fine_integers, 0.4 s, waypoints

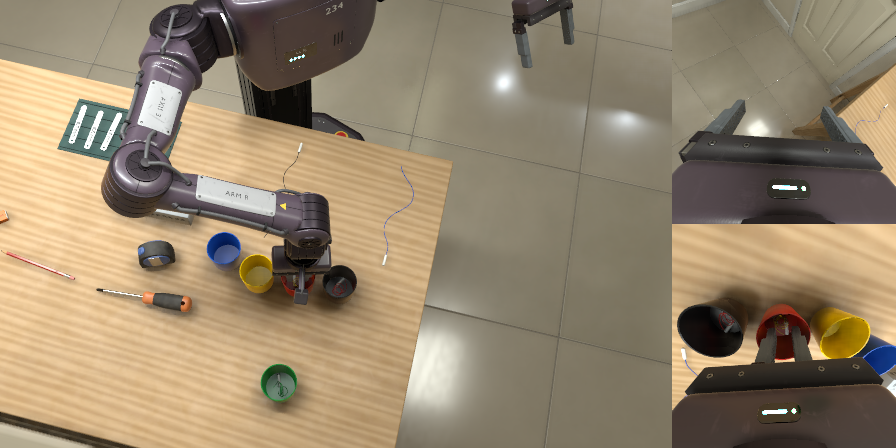R 444 -195 853, -4 -9 -100, -39 -92 9, 22. L 292 449 1035, 67 0 -74, 14 -98 12, 110. Base. Camera 850 -345 2236, -32 18 -93, 45 89 2
44362,-19518,85318,29873,-6077,-310,2170,29229,44856,103454,28612,2706,10953,11000,0,0,0

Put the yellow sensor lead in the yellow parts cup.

44318,-19563,81838,29896,-6059,-269,2170,29226,44859,103455,28608,2699,10975,11000,-2,1,0
